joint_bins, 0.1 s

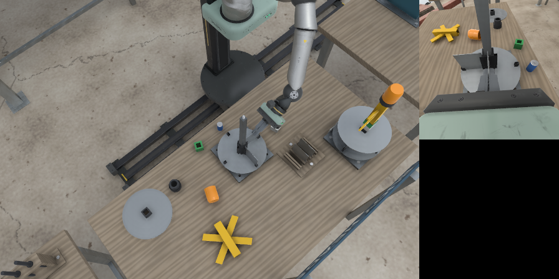R joints -7 59 -37 93 -50 33 -56, 564 -364 824, -3 -83 -55, -100 4 0, 1. Torso joints 470. Base. Camera 959 -832 2178, -34 21 -92, 64 76 -7

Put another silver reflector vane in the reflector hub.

128 130 128 128 128 127 130 0 128 128 128 128
